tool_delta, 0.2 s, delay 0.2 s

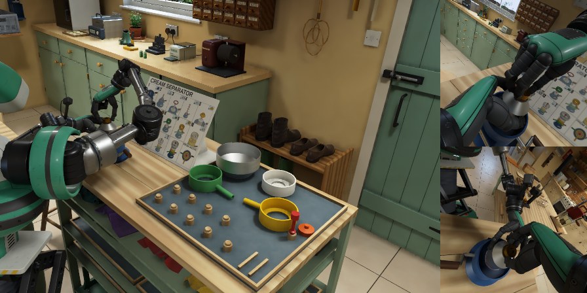R -425 571 1328, 0 100 0, -96 0 -27, 28, tips 16 23 124, 24 66 125, 6 66 125, -10 40 66, -22 39 59. L -422 621 1328, 89 45 12, 13 -1 -99, 62, tips 15 -9 124, 24 -86 125, 6 -88 126, -11 -43 56, -22 -42 51. Base. Camera 738, 2 45 89, 100 -5 0

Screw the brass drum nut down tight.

R500500500501500527479t502527492i499489497m499491496r500500498l501500498 L498500501500500500485t498475497i499512499m500512499r500500500l500500500 B500500500
